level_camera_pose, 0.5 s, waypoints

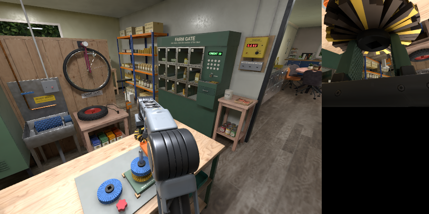R -89 405 616, -11 93 34, -95 0 -30, 41. Base. Camera 691, 0 40 91, 100 0 0
R478601404489593534405500470041 B500500500

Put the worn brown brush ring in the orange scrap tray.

R486627438492593537402500480030
